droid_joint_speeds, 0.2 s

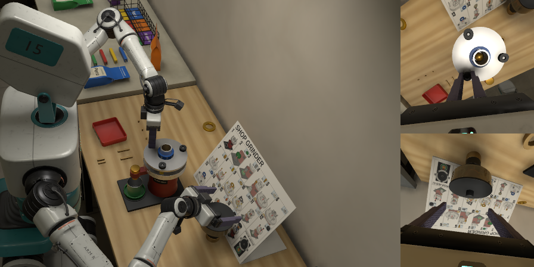R joints 60 55 -70 115 -147 46 -130, 603 -155 174, 78 34 -53, -40 92 1, 128. L joints 123 34 -116 113 -67 75 60, 397 130 206, 0 0 -100, -17 -98 0, 23. Torso joints 312. Base. Camera 171 -1042 1434, 23 68 -70, 97 -21 12

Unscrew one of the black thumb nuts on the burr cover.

[0.01, 0.01, 0.00, 0.01, 0.01, 0.00, 0.00, 0.00, 0.25, -0.13, -0.29, -0.02, 0.20, -0.21, 2.11, 1.00, -0.004, 0.000, 0.000, 0.00]
